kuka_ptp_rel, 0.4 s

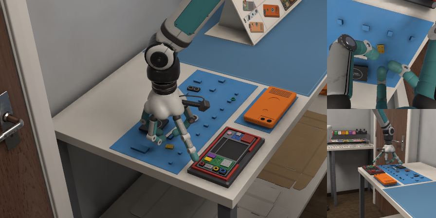R joints -31 58 84 -3 37 -26, 580 310 36, 3 -2 -100, 51 86 0, 23, tips 0 -20 133, 113 -36 129, 11 16 133, -11 16 132, -112 -36 130. Torso joints 818. Base. Camera -211 1068 874, 60 -57 -57, -72 -69 -6

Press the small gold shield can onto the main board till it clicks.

PTP_REL {A1 -0.59, A2 1.98, A3 -1.99, A4 -2.19, A5 1.43, A6 31.39}
GRIP(23.2)
